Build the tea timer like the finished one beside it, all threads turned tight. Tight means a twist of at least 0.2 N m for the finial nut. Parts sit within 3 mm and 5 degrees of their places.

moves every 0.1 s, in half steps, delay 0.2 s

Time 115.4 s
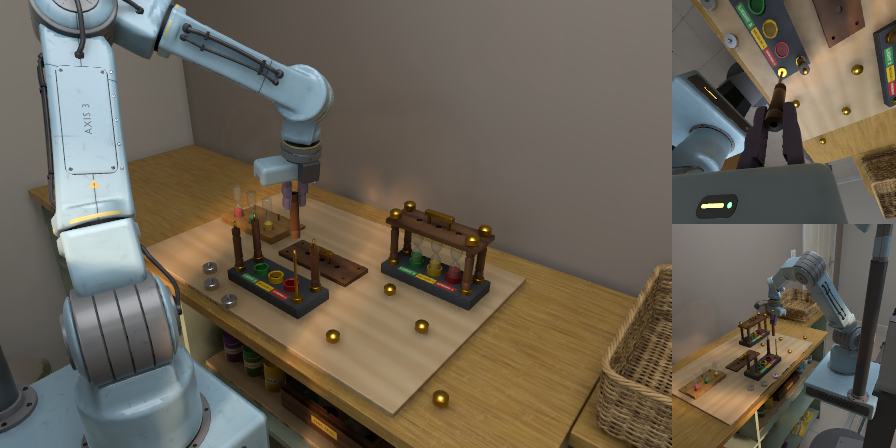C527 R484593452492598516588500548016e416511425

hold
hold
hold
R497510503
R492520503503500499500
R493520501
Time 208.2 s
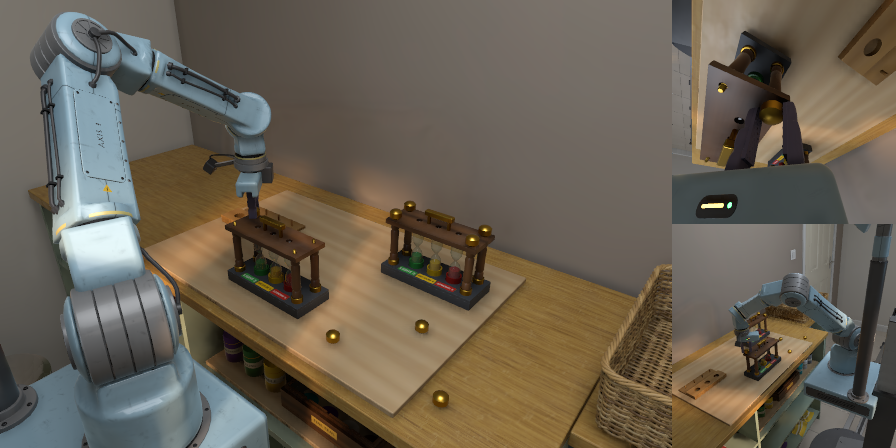C527 R458614493500600501520499598025e403529442

R510500491498616499500e460556525
R509500488498616499500e461558523
R505500487498616499500
R503500486498616499500
R501500487498614499500
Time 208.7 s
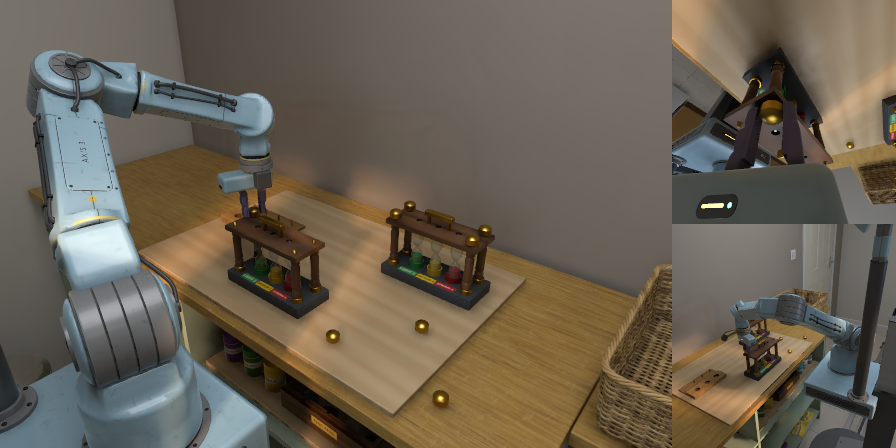C527 R460614490500600500596500526025e393543448

R498500488499616497500
R496500488499616497500
R493500491500616500500e474572517
R494500493500588500500
R499500497500542500500
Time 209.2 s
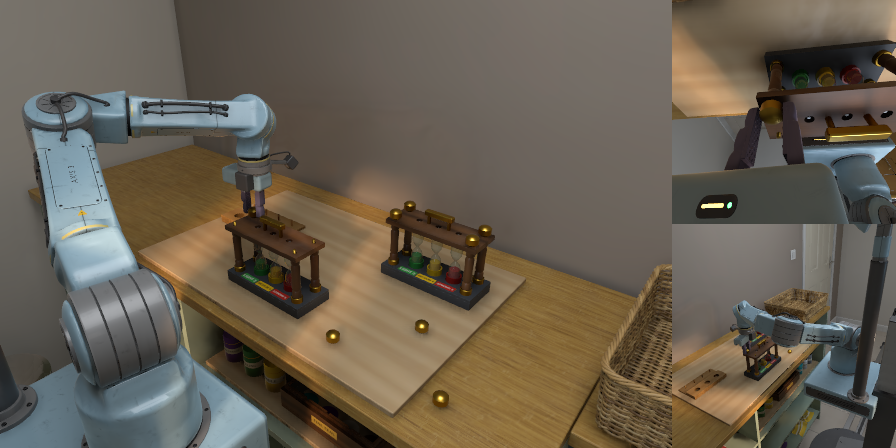C527 R459614487500600500569500427025e385560453

R500502500500512500500
hold
hold
R498502499498540499500
R494502498498578499500
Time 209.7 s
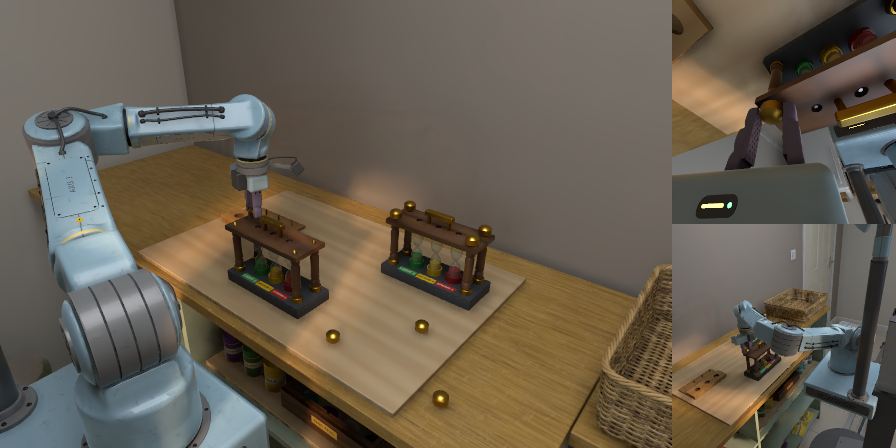C527 R459614487500600500554500416025e384564453

R491500496500590500500
R490500498500584500500e491564512
R494500500498554499500
R499502502500520500500
hold
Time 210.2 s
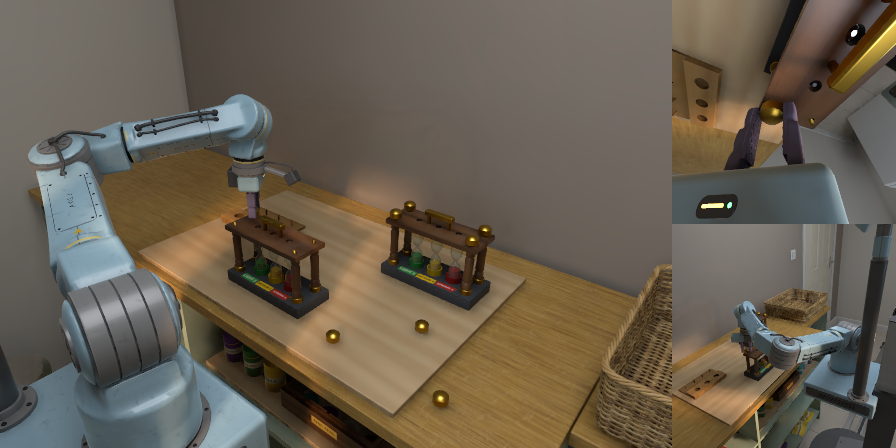C527 R457614486500600500489499401025e382577456

hold
hold
R500502500e498484495
Re499464491
Re499452487
Re501446486
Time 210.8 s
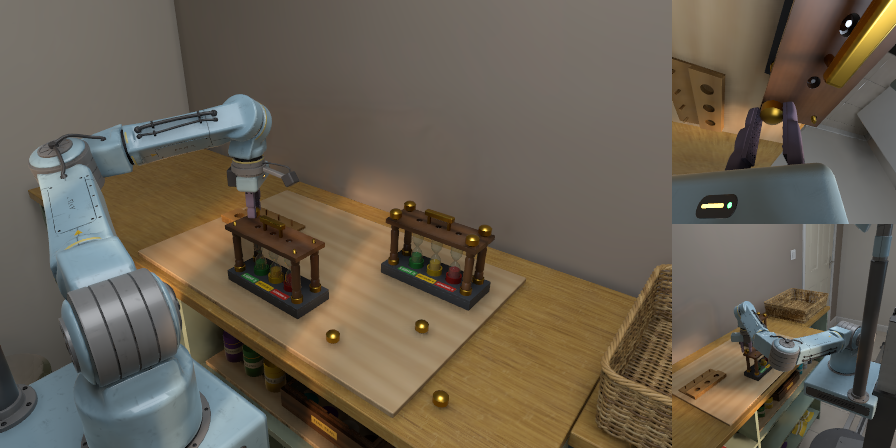C527 R457614486500600500487500401025e382576456

Re505450487
Re505456487
hold
hold
hold
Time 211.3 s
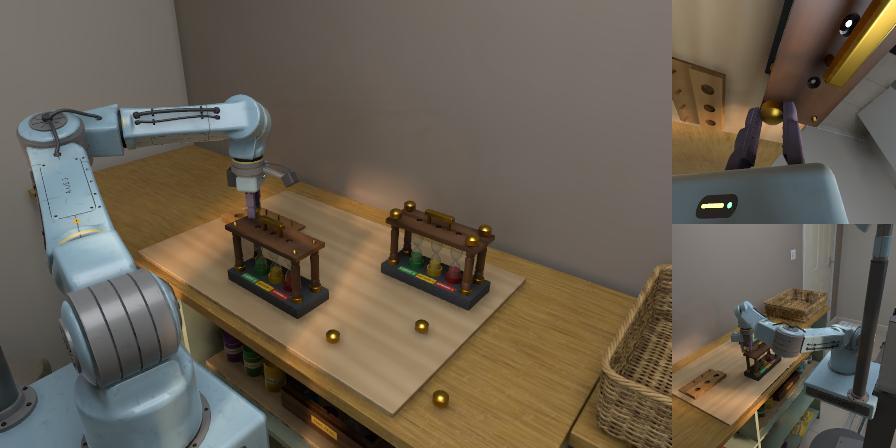C527 R457614486500600500487500401025e383562452

R500502500498500499510
R500502500498500499509
hold
hold
R500498500500496500500
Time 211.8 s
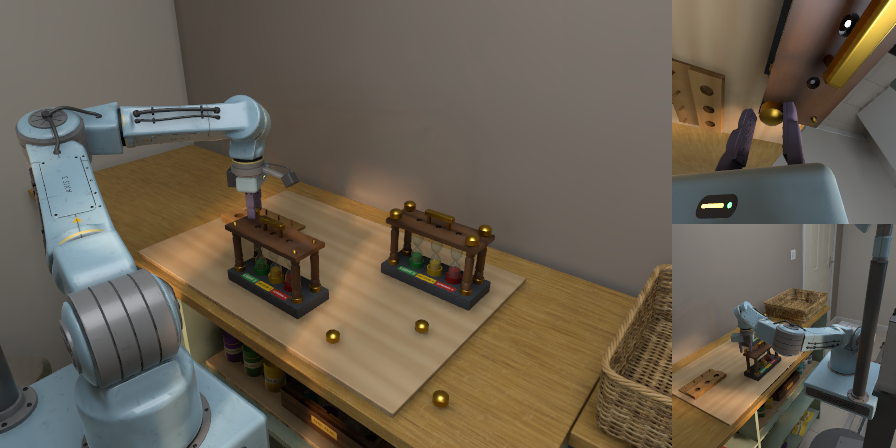C527 R457614486500600500486500401034e383563452

R503498499500482500500e501504503
R503494497502470501500e500514506
R503482497500480500500e500516506
R503472497500488500500e505504504
R512464492500476500500
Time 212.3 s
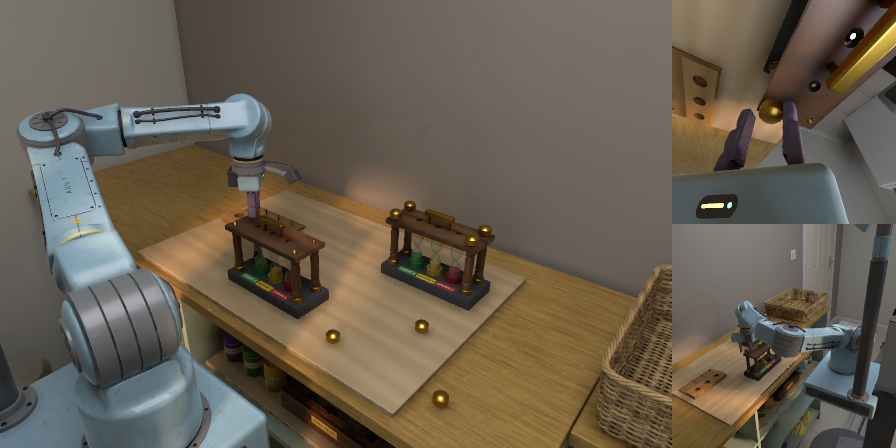C527 R457613486500600500501500400034e383564453

R526458484500456500500
R549464470500432500500
R568474460500412500504
R577484453502402501500
R578492449500400500500
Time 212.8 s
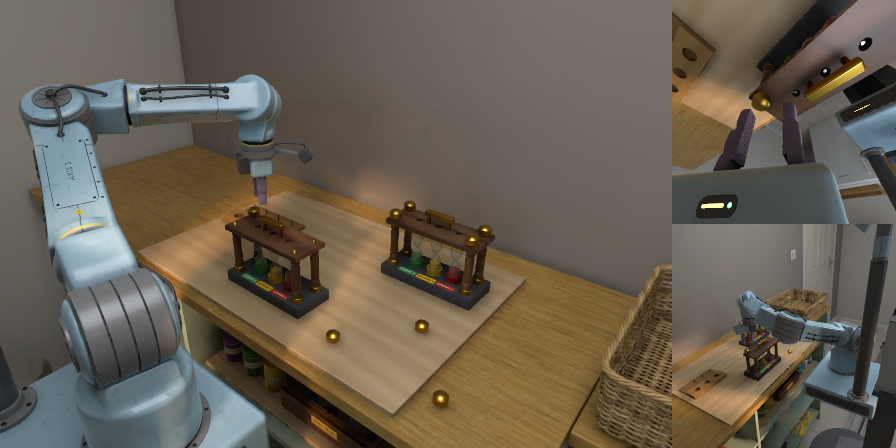C527 R465603481500600500541499409034e387553451

R579498452500400500500
R579502454500402500500
R579504452500402500500
R577508453500402500500
R577512453502402501500
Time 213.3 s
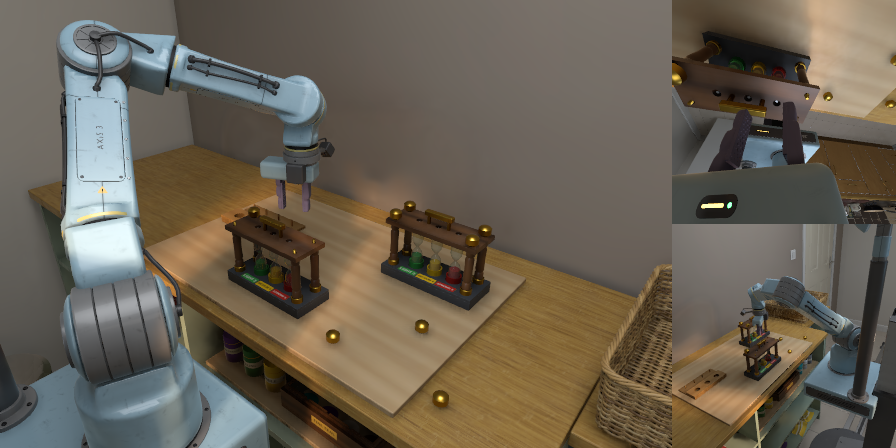C527 R490603466500600500600500490038e415526443

R577516453502402501500
R574520454500404500500
R574524454500400500500e593480472
R574528454500402500500e589490475
R572534455501402498500e591496476
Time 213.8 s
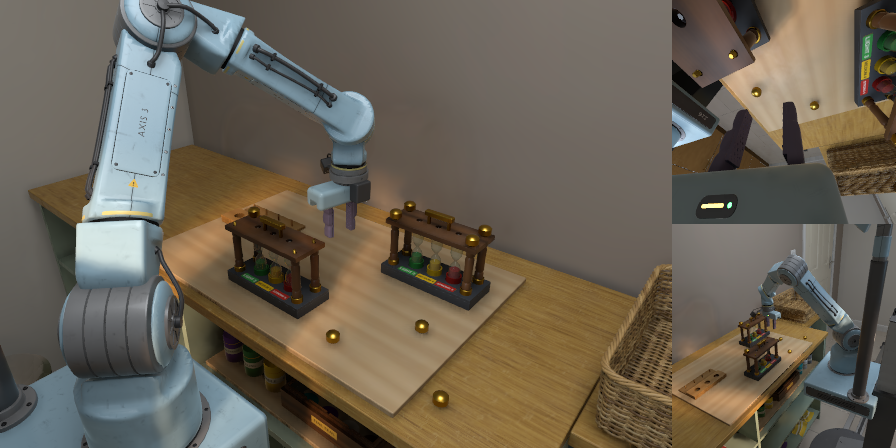C527 R511608453500600500567500575038e442515434

R568542458503402499500e591502476
R565548461500404500500
R560558464500404500500
R554566468500400500500
R543570474501404498500
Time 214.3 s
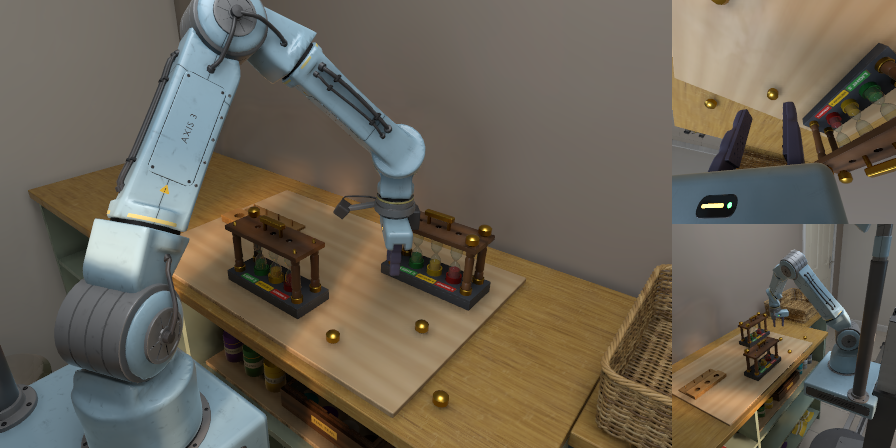C527 R529620441500600500479500598038e468517428

R529572481501412498500
R515562489500430500500
R507546494500450500500
R503528499500470500500
R501516498500484500500
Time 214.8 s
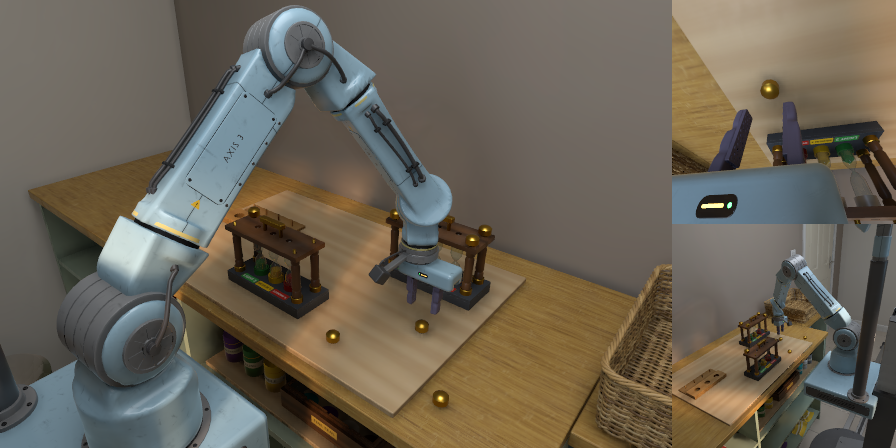C527 R537637437500600500421500561038e484523424

hold
hold
hold
R499512497500500500500
R500524496
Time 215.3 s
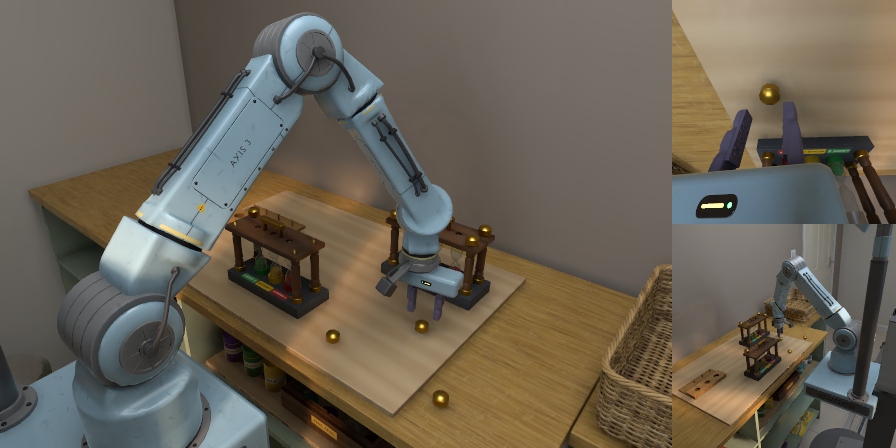C527 R537640437500600500415500552038e488525423

R500534496
R501534498
R503526499
R503518499500500500462
R503508499
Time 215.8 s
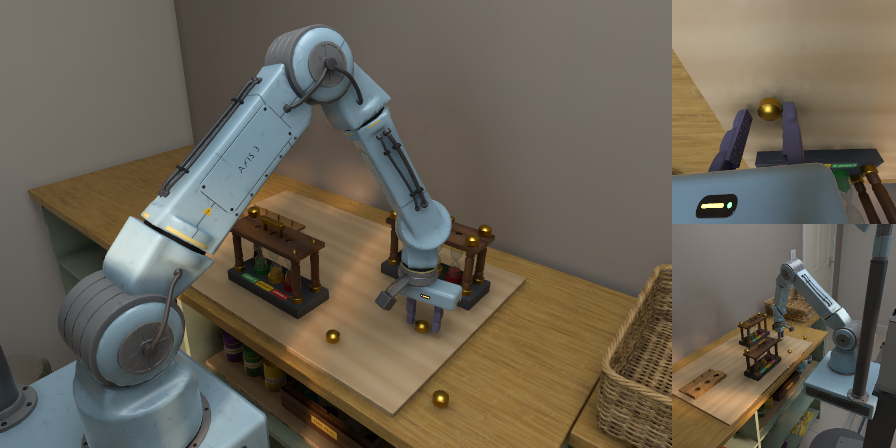C527 R537647436500600500415500552038e492529424

R503502499
hold
R500498500500498500500
R500486500500488500500
R495470502500474500500
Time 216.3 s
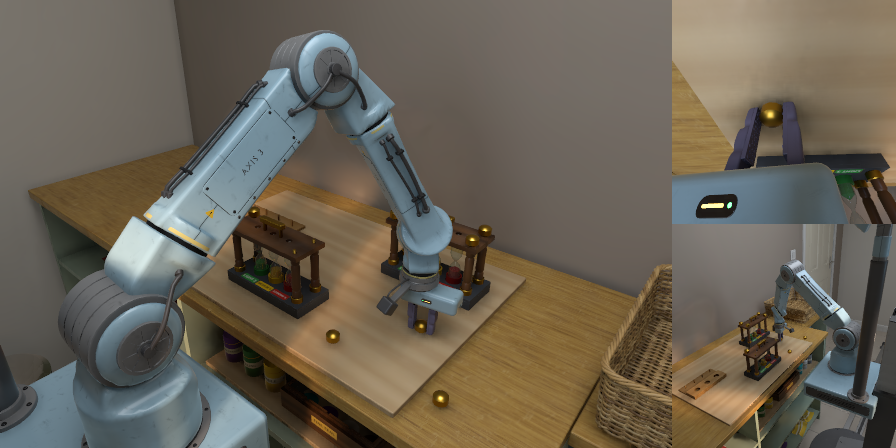C527 R537648436500600500414500552025e493530424

R482452508501448498500e473464481
R469442513500422500500e465454473
R460440520500408500500e466454467
R452442522500400500500e467454463
R447446524500400500500e467458463
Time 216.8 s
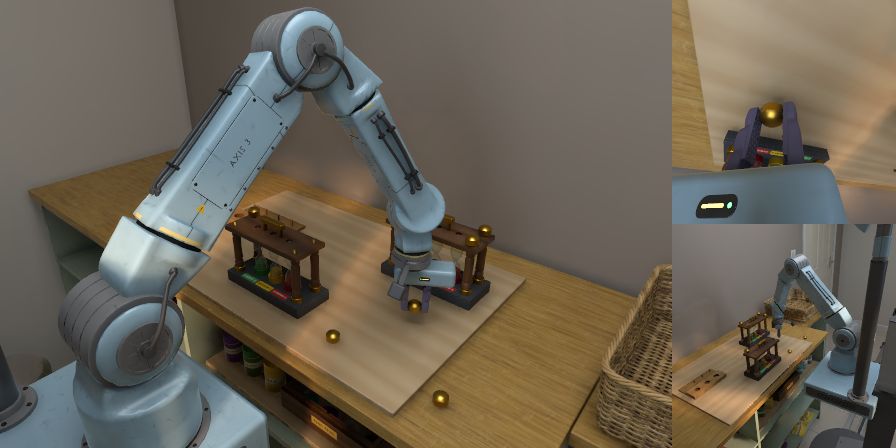C527 R531636439500600500400500497025e486520418

R447448526500400500500e467462465
R447450526501402503500e468466468
R444452527501400503500e470468468
R441454528500398500500
R439456528500398500500
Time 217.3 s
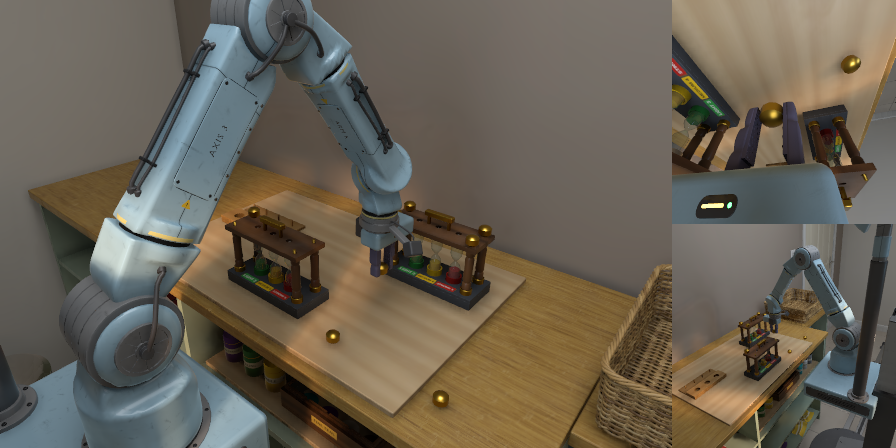C527 R517622446500600500444500417025e477510409

R439458528500400500500
R441460528502402501500
R441464528501404503500
R444470527499412502500
R454482523500430500500
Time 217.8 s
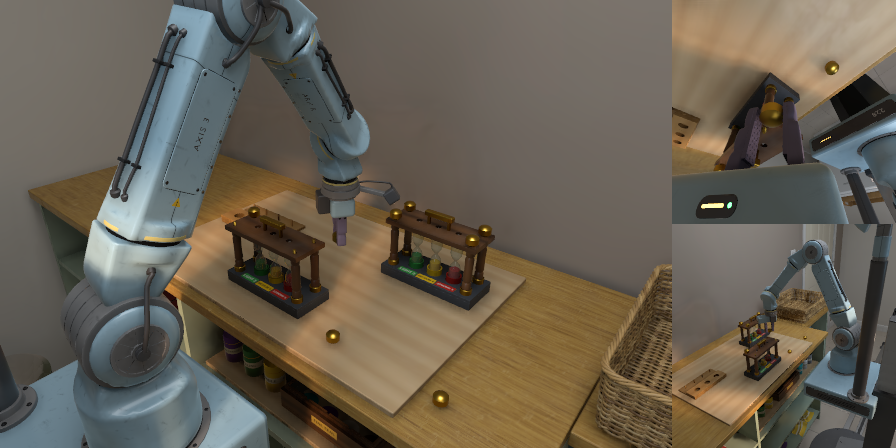C527 R500610454500600500536500407025e470504402

R465494516500450500500
R482502508499470502500
R494506504499486502500e514504497
hold
hold
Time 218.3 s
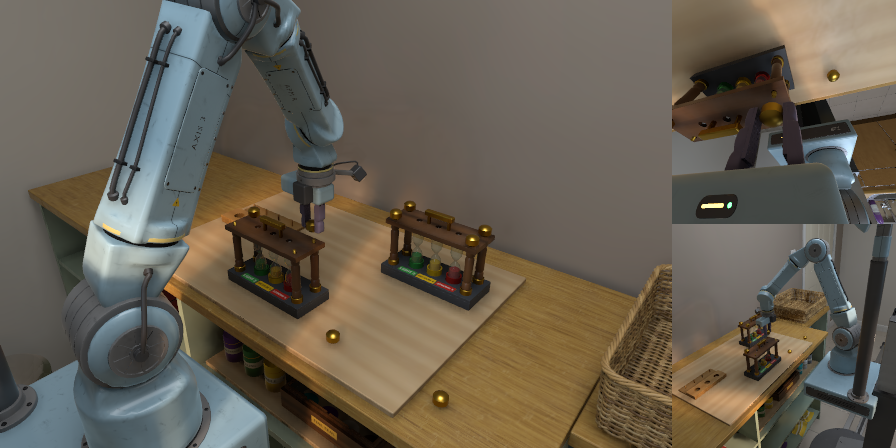C527 R492608458500600500571500430025e468503401

hold
hold
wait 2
R502510501
R503520499e517508505
R503522499e523510503
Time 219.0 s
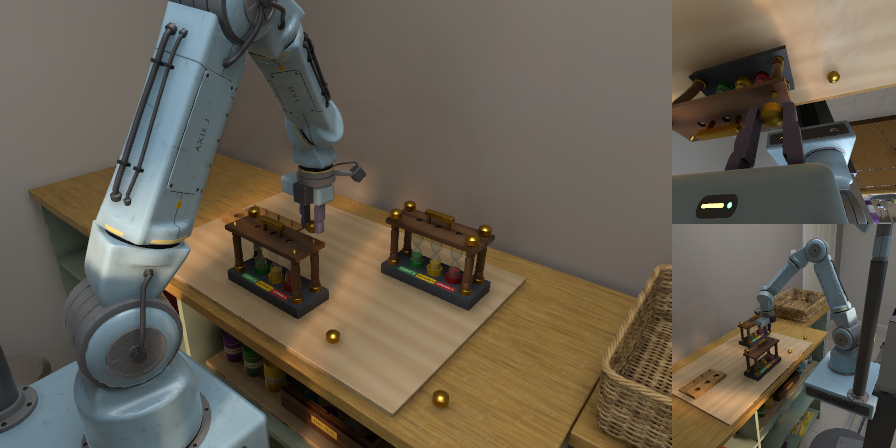C527 R492609458500600500572500430025e470504401

R502516501e516508502
R502514501e511506504
R500512500501506498500e505504504
R495506496501548498500e489498506
R491506494500590500500
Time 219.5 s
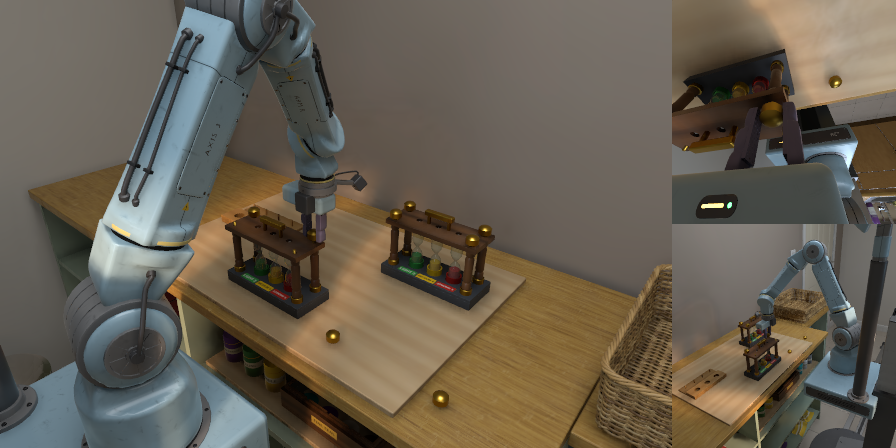C527 R493614458500600500572500430025e474506402

R490504494500608500500
R489504496500610500500
R489504500498612499500
R488504502498610499500
R490504504498610499500
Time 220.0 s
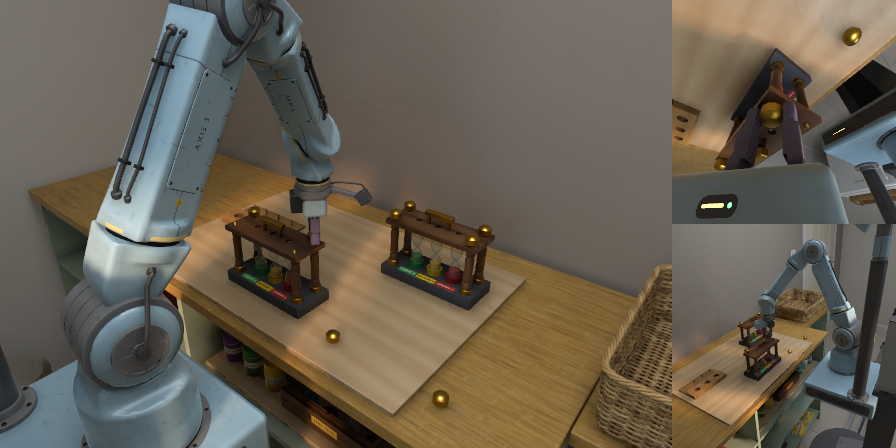C527 R490614457500600501493501400025e467504405

R491504505498608499500
R493504508500610500500
R494504510500614500500
R497504512498614499500e471504529
R499504513497616501500e471506529
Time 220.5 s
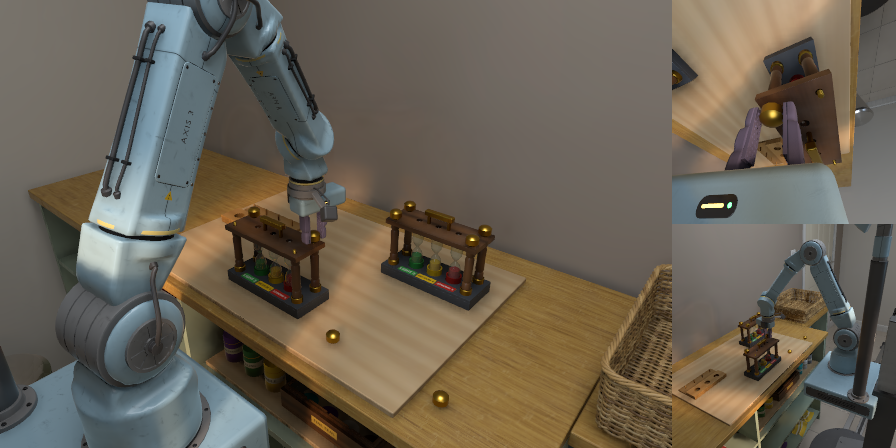C527 R488614458500600500416500446025e461503408

R502504512500616500500
R506504511500614500500
R509504510500614500500
R510504508498616499500
R512504507497614501500
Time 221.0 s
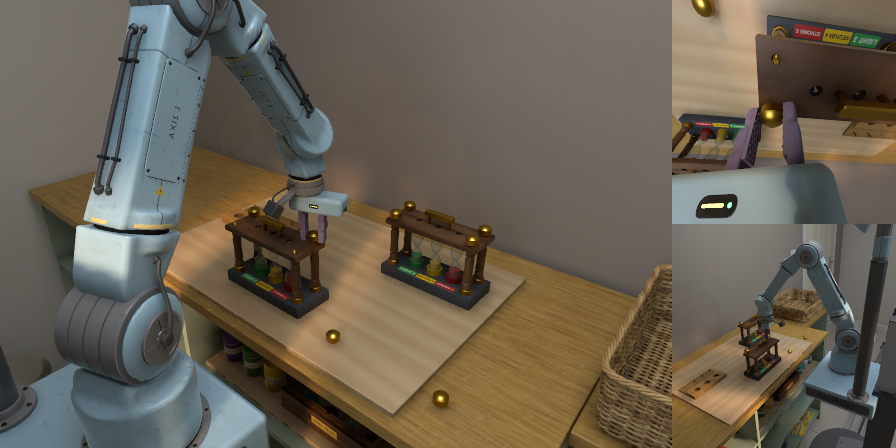C527 R487614461500600500413500548025e454505415

R514504503500616500500
R514504501500616500500
R513504499498614499500
R513504494498616499500e468514530
R512504492500616500500
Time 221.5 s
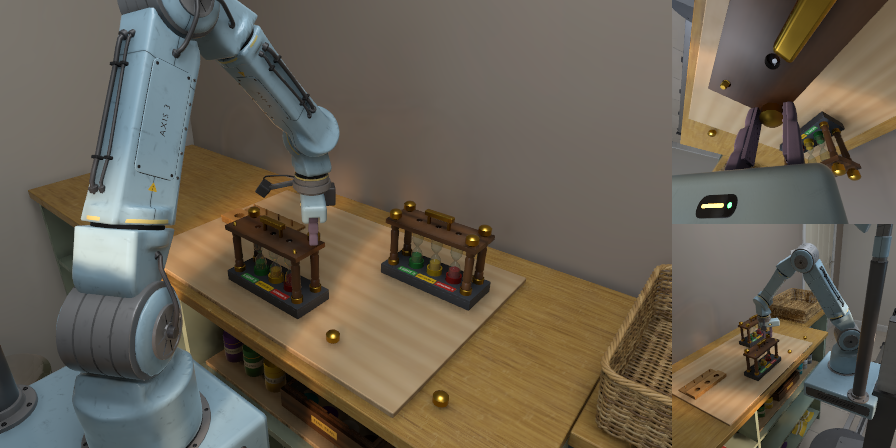C527 R490614463499600500502500600025e448507421

R510504491498618499500
R509504488498614499500
R507504488500616500500
R503504486500614500500
R501504487498616499500
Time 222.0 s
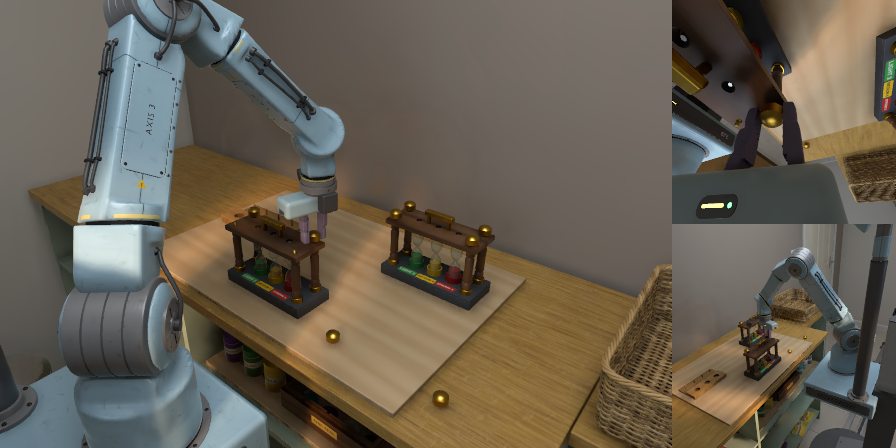C527 R493614461500600501594500535025e438511429

R499504487498616499500
R496504488498610499500
R494504489498606499500e447546548
R492504493498604499500e443554551
R491504494498610499500e446558549
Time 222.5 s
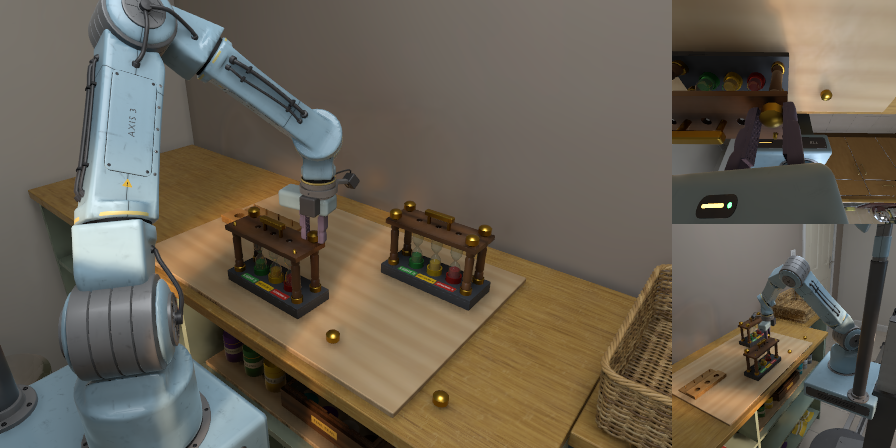C527 R493614458500600500576500435025e426519439

R491504496500612500500
R490504498498616499500
R491504501498596499500
R497504501499548497500
hold
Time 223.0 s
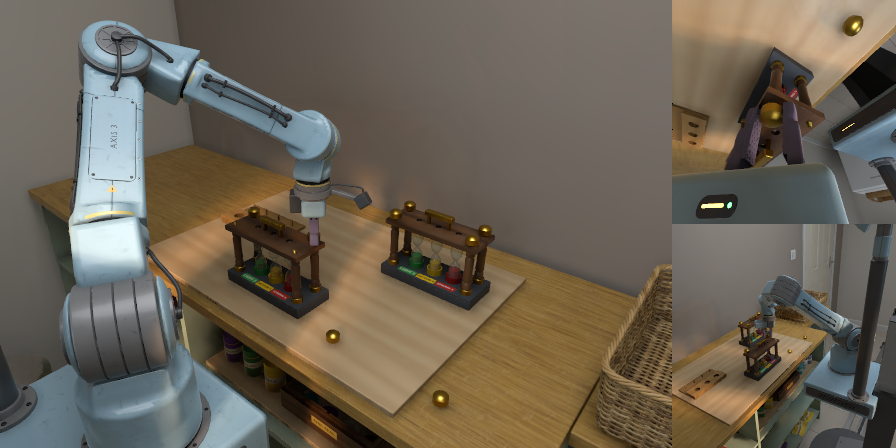C527 R490614457500600500493500400025e415532449

R502504501500502500500
hold
R502504501500500500511
hold
hold
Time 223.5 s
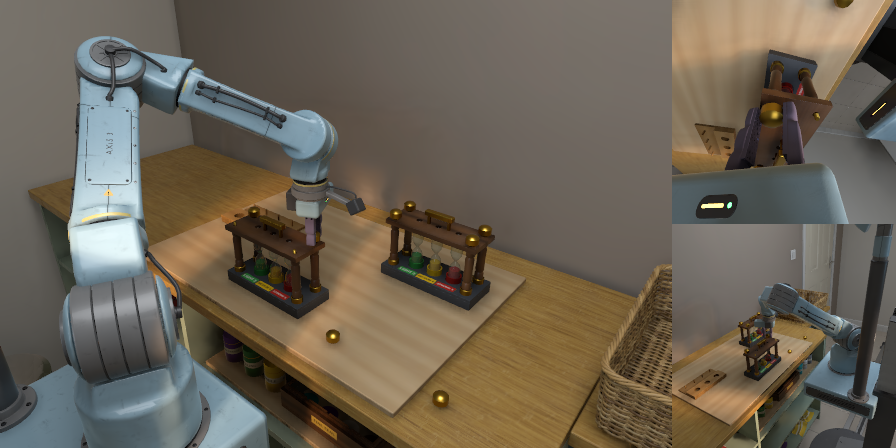C527 R489614457500600500473500404025e412536451

hold
R500498500500492500500e497502501
R500494494500474500500e495506502
R506494491500446500500e504494495
R510498496500414500500e523464479
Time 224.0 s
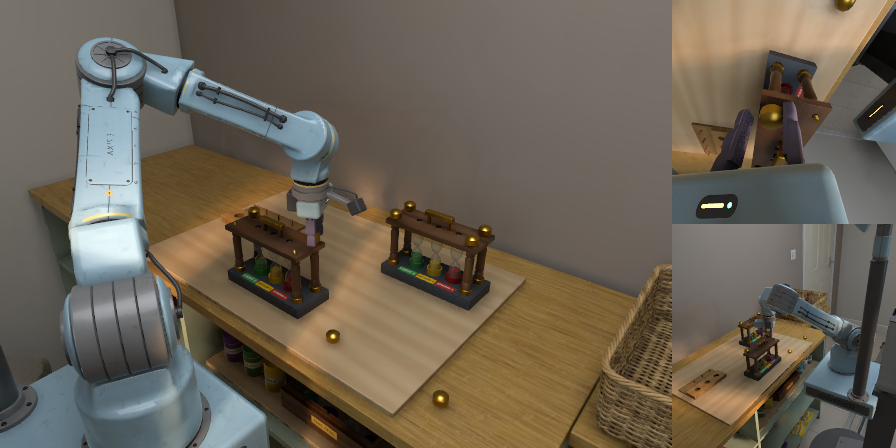C527 R490614456500600500482500402036e412537451

R514500501502394501500
R515498506502388501500
R515498510502386501500
R512500513502386501500
R507500514500388500500
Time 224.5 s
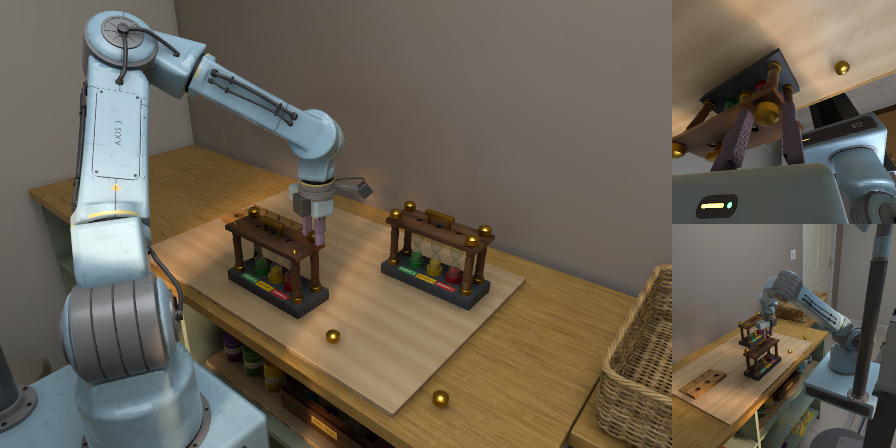C527 R493614457500600500571500429036e423523443

R504498517501386498500
R502500516502388501500
R498500516502386501500
R496500516500386500500
R490498513500388500500
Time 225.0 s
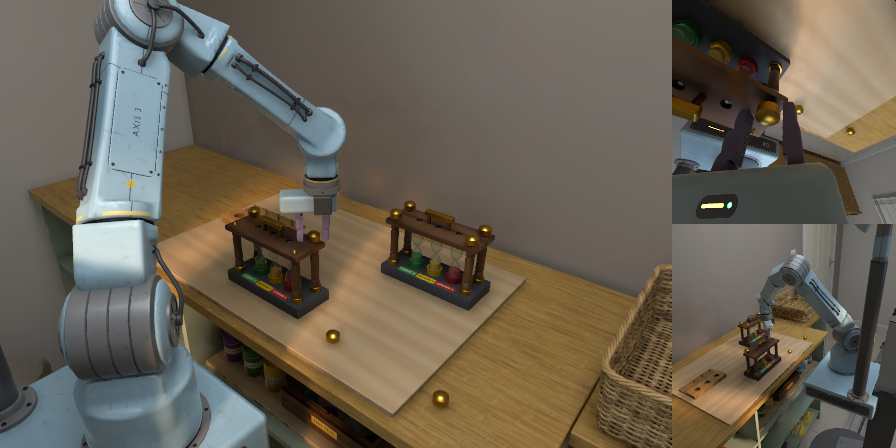C527 R494614461500600501596500529036e435514433

R488500513500386500500
R486500509500388500500
R484500507499388502500
R484500502499388502500
R484500498502388501500
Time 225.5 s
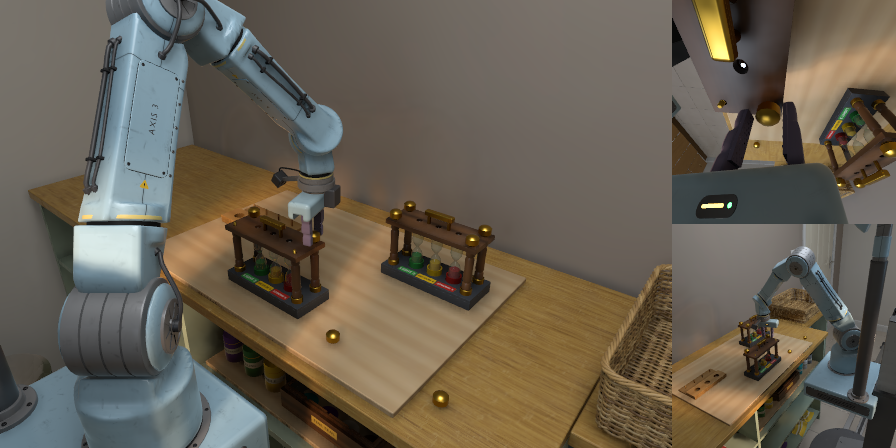C527 R491614464500600500519500598036e444509425

R483500495502386501500
R486498492500386500500
R487500488500386500500
R491500486500388500500
R493500484500388500500e515492478
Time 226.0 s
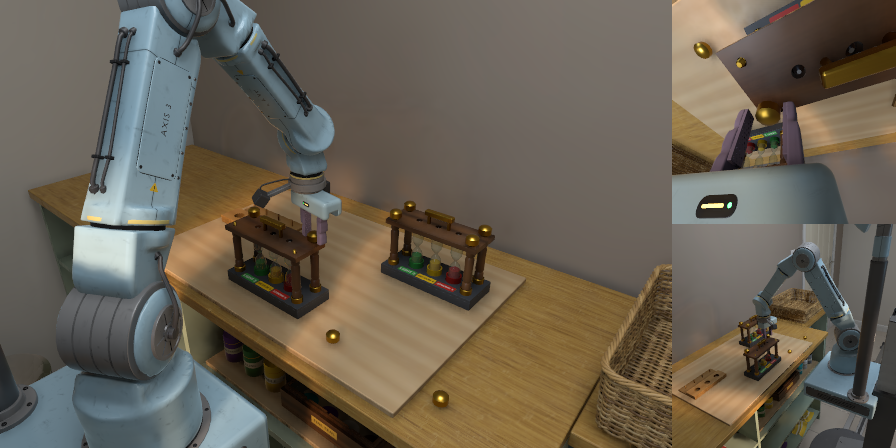C527 R487613463500600500429500571036e449506419

R496500483502386501500e517492479
R500500483501388503500
R504500484500390500500
R508500486500390500500
R510500487500394500500
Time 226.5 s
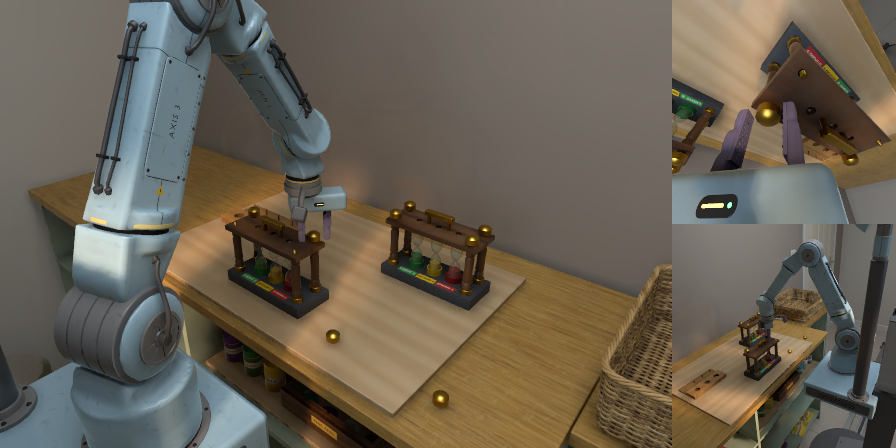C527 R486614458500600500404500470036e455503412

R513500490502392501500
R511500494502398501500
R511500500500416500500
R509500506500442500500
R507500505500470500500
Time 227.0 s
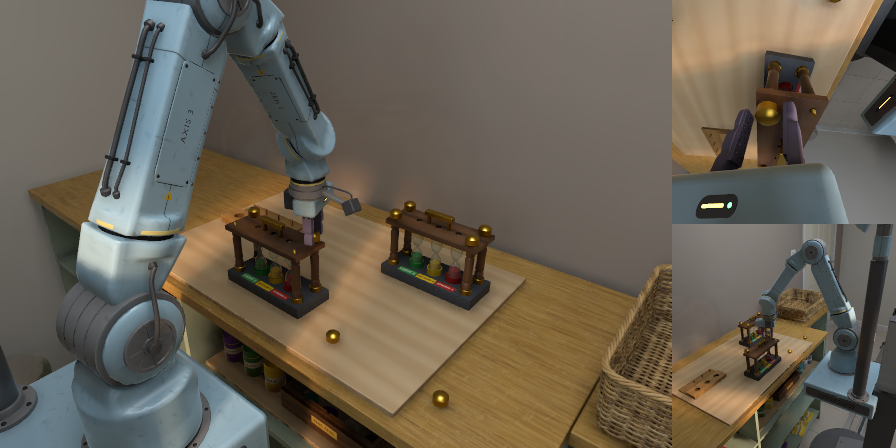C527 R489614456501600500478500402036e463503406

R502500501500492500464
hold
hold
hold
hold
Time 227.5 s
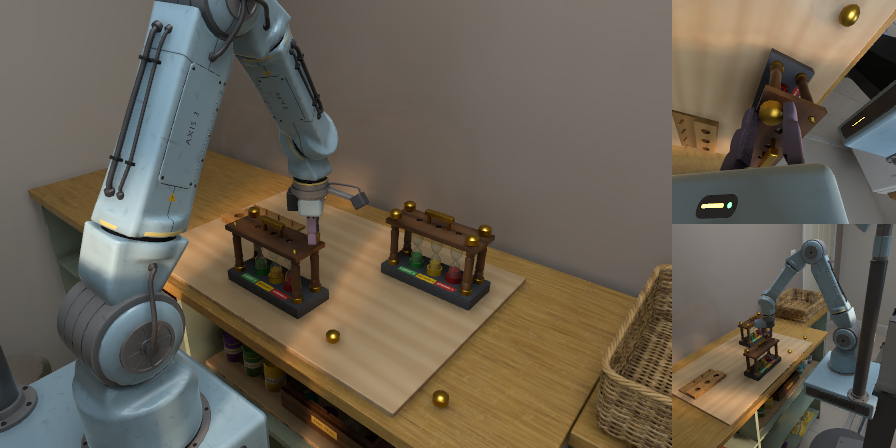C527 R490614457501600500492500400025e464503406

hold
R498500499500514500500
R496500500500556500500
R490500503500594500500
R491500505500612500500
